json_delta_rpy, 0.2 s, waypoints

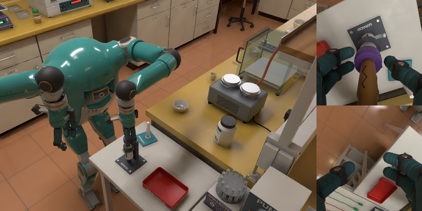R 461 -316 303, 0 1 -100, -66 75 0, 39, tips 0 -29 145, 12 27 147, -12 27 147. L 470 -81 158, 0 0 -100, -92 39 0, 41, tips 0 30 146, 12 -28 147, -12 -29 147. Base. Camera 1100 -540 968, -55 54 -64, 68 73 3

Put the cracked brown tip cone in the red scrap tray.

{"right": {"position": {"x": 0.1, "y": -0.1, "z": -0.1}, "grip": 0.32, "thumb": {"thumb_x": 0.0, "thumb_y": -0.3, "thumb_z": 0.5}, "index": {"index_x": 0.0, "index_y": 0.4, "index_z": 0.1}, "middle": {"middle_x": 0.0, "middle_y": 0.4, "middle_z": 0.1}}, "left": {"position": {"x": 0.1, "y": 1.0, "z": -1.0}, "rotation": {"roll": 0.0, "pitch": 0.0, "yaw": -28.5}, "thumb": {"thumb_x": 0.0, "thumb_y": 0.1, "thumb_z": 0.0}, "index": {"index_x": 0.0, "index_y": -0.1, "index_z": -0.1}, "middle": {"middle_x": 0.0, "middle_y": 0.5, "middle_z": 0.0}}, "base": {"forward": -0.1, "left": 0.1, "turn_left": 0.0}}
